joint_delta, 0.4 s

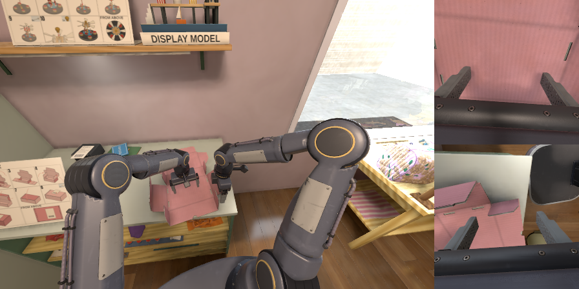R joints 11 24 27 113 -32 53 -49, 402 -150 121, 0 10 -100, -100 9 1, 91. L joints -24 57 0 79 -23 54 40, 517 -5 43, 0 0 -100, -2 100 0, 110. Torso joints 544. Base. Head -18 40. Camera 53 -27 708, 73 -23 -64, -30 -95 0

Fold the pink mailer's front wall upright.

R493535507486479493461501 L499500500500500500501500 B500500500
